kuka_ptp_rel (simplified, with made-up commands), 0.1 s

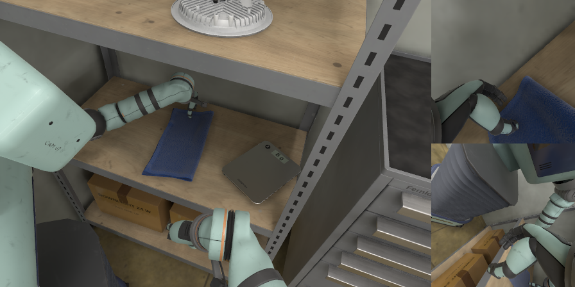R joints 102 60 -79 126 -90 57 101, 418 -21 154, 29 19 -94, -74 67 -9, 41, tips 12 13 104, 18 66 105, 3 66 106. L joints 42 42 6 85 41 -105 88, 621 489 33, 0 0 -100, -58 -82 0, 40, tips 13 -13 104, 18 -66 105, 4 -66 105. Torso joints 71. Camera 325 -264 752, 32 59 -74, 91 -42 6

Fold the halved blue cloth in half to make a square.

R: GRIP(40.5)
L: PTP_REL {A1 -0.14, A2 -0.25, A3 -0.39, A4 -0.53, A5 -0.69, A6 0.84, A7 0.20}
L: GRIP(40.6)
